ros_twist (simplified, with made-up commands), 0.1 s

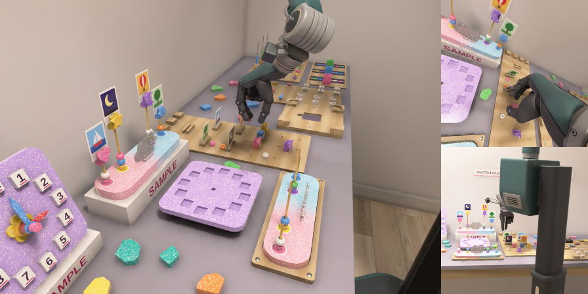R 442 -217 956, -3 5 -100, 59 -81 -5, 22, tips 15 28 124, 23 65 125, 6 65 125, -10 40 66, -21 39 59. Base. Camera 669 381 1255, -20 -83 -52, -97 23 1

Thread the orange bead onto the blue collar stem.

twist: {linear: {x: 0.017, y: -0.034, z: 0.007}, angular: {x: -0.04, y: -0.02, z: 0.64}}
gripper: {position: 0.022}
thumb: {thumb_x: 0.000, thumb_y: 0.000, thumb_z: 0.000}
index: {index_x: 0.000, index_y: 0.000, index_z: 0.000}
middle: {middle_x: 0.000, middle_y: 0.000, middle_z: 0.000}
ring: {ring_x: 0.000, ring_y: 0.000, ring_z: 0.000}
little: {little_x: 0.000, little_y: 0.000, little_z: 0.000}
cmd_vel: {linear: {x: 0.000, y: 0.000}, angular: {z: 0.00}}
